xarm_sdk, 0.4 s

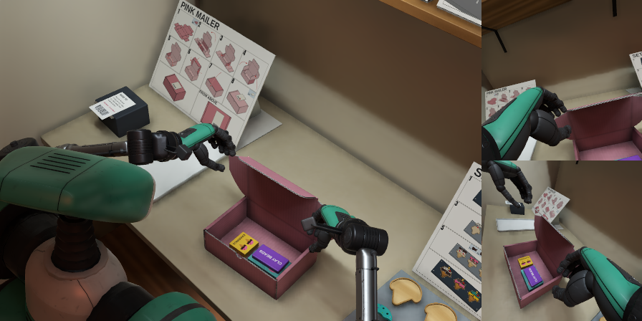R 521 -156 190, -10 37 -93, 79 59 15, 25, tips 15 27 124, 21 67 125, 4 67 126, -13 68 122, -28 69 109. L 523 102 261, 43 -36 -83, -90 -17 -40, 26, tips 15 -27 124, 21 -67 125, 4 -67 125, -13 -68 122, -27 -70 109. Base. Camera -252 -645 1250, 55 49 -68, 67 -74 0
right.set_servo_cartesian([521.3, -155.8, 189.6, 170.8, -20.4, 130.1])
right.set_gripper_position(224)
right.move_thumb(14.8, 26.7, 124.1)
right.move_index(21.2, 66.8, 125.1)
right.move_middle(3.5, 67.1, 125.6)
right.move_ring(-12.8, 68.1, 121.8)
right.move_little(-27.9, 69.3, 109.4)
left.set_servo_cartesian([523.5, 101.8, 261.3, -154.5, -23.5, -89.9])
left.set_gripper_position(228)
left.move_thumb(14.7, -26.5, 124.3)
left.move_index(21.1, -67.2, 125.3)
left.move_middle(3.6, -67.4, 124.9)
left.move_ring(-13.0, -68.1, 122.0)
left.move_little(-27.4, -69.6, 109.0)
base.move(0.0, 0.0, 0.0)

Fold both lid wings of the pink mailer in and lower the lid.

right.set_servo_cartesian([527.7, -168.3, 213.0, 172.2, -27.3, 113.5])
right.set_gripper_position(222)
right.move_thumb(15.0, 27.2, 124.2)
right.move_middle(3.5, 67.2, 125.6)
right.move_ring(-12.7, 67.9, 121.1)
right.move_little(-27.9, 69.5, 109.5)
left.set_servo_cartesian([529.3, 137.0, 258.7, -164.8, -30.1, -86.7])
left.set_gripper_position(232)
left.move_thumb(14.8, -26.7, 124.3)
left.move_index(21.1, -67.9, 125.3)
left.move_ring(-13.0, -68.2, 122.0)
left.move_little(-27.5, -69.8, 109.0)
base.move(0.1, -0.1, 0.0)
